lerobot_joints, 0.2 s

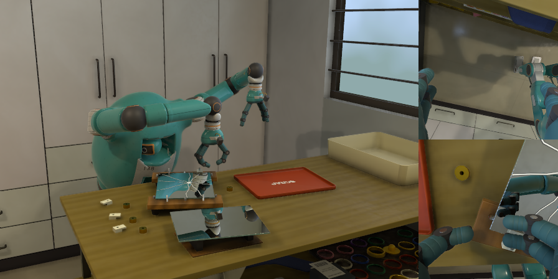R joints 130 37 -76 91 -78 93 5, 478 40 86, 1 0 -100, -21 -98 0, 31, tips 0 -25 129, 12 24 131, -12 23 131. L joints 127 137 -70 127 -61 109 -67, 270 450 171, -1 0 -100, 0 -100 0, 126, tips 0 75 145, 12 -74 147, -12 -74 147. Torso joints 341. Base. Camera 1816 -1011 640, -76 59 -26, 61 79 0
{"right_j1.pos": 130.0, "right_j2.pos": 37.2, "right_j3.pos": -75.7, "right_j4.pos": 91.2, "right_j5.pos": -77.6, "right_j6.pos": 92.5, "right_j7.pos": 5.2, "right_grip.pos": 25, "right_thumb_x.pos": 0.0, "right_thumb_y.pos": -24.9, "right_thumb_z.pos": 129.3, "right_index_x.pos": 11.5, "right_index_y.pos": 24.0, "right_index_z.pos": 131.2, "right_middle_x.pos": -11.5, "right_middle_y.pos": 23.5, "right_middle_z.pos": 130.7, "left_j1.pos": 126.9, "left_j2.pos": 136.8, "left_j3.pos": -69.8, "left_j4.pos": 126.7, "left_j5.pos": -61.2, "left_j6.pos": 109.0, "left_j7.pos": -66.6, "left_grip.pos": 100, "left_thumb_x.pos": 0.0, "left_thumb_y.pos": 75.1, "left_thumb_z.pos": 145.4, "left_index_x.pos": 11.5, "left_index_y.pos": -74.0, "left_index_z.pos": 146.6, "left_middle_x.pos": -11.5, "left_middle_y.pos": -74.0, "left_middle_z.pos": 146.6, "t1.pos": 341.2, "forward.pos": 0.0, "left.pos": 0.0, "turn_left.pos": 0.0}

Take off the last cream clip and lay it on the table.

{"right_j1.pos": 130.2, "right_j2.pos": 38.5, "right_j3.pos": -76.1, "right_j4.pos": 94.4, "right_j5.pos": -76.7, "right_j6.pos": 91.9, "right_j7.pos": 16.7, "right_grip.pos": 25, "right_thumb_x.pos": 0.0, "right_thumb_y.pos": -25.1, "right_thumb_z.pos": 129.4, "right_index_x.pos": 11.5, "right_index_y.pos": 24.1, "right_index_z.pos": 131.1, "right_middle_x.pos": -11.5, "right_middle_y.pos": 23.6, "right_middle_z.pos": 130.6, "left_j1.pos": 126.9, "left_j2.pos": 136.8, "left_j3.pos": -69.8, "left_j4.pos": 126.7, "left_j5.pos": -61.2, "left_j6.pos": 109.0, "left_j7.pos": -66.6, "left_grip.pos": 100, "left_thumb_x.pos": 0.0, "left_thumb_y.pos": 75.1, "left_thumb_z.pos": 145.4, "left_index_x.pos": 11.5, "left_index_y.pos": -74.0, "left_index_z.pos": 146.6, "left_middle_x.pos": -11.5, "left_middle_y.pos": -74.0, "left_middle_z.pos": 146.6, "t1.pos": 341.3, "forward.pos": 0.0, "left.pos": 0.0, "turn_left.pos": 0.0}
